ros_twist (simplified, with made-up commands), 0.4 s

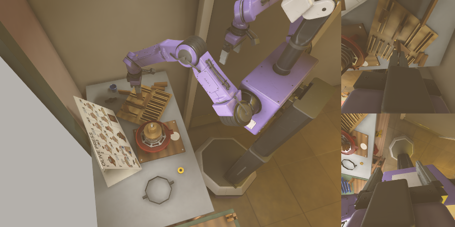R 260 40 432, 0 0 -100, 0 -100 0, 94. L 573 341 164, -3 1 -100, 68 -74 -3, 8. Base. Camera -37 732 1085, 35 -38 -86, -71 -70 2

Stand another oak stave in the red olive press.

right_twist: {linear: {x: 0.000, y: 0.000, z: 0.000}, angular: {x: 0.00, y: 0.00, z: 0.00}}
right_gripper: {position: 0.094}
left_twist: {linear: {x: -0.059, y: 0.077, z: 0.015}, angular: {x: 0.02, y: 0.00, z: 0.71}}
left_gripper: {position: 0.000}
cmd_vel: {linear: {x: 0.000, y: 0.000}, angular: {z: 0.000}}
